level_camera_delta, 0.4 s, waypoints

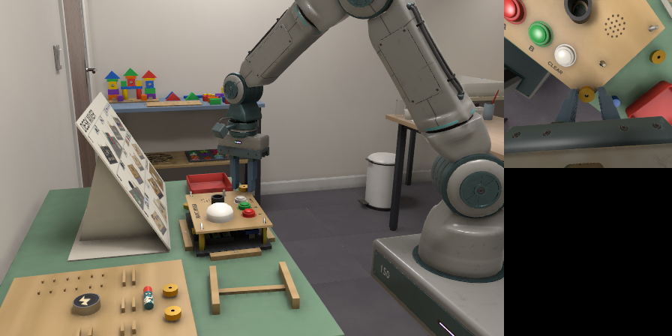R -19 350 1030, 0 100 0, -88 0 48, 31. Base. Camera 423, 0 29 96, 100 0 0

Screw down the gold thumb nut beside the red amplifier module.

R500500500500537500469 B500500500
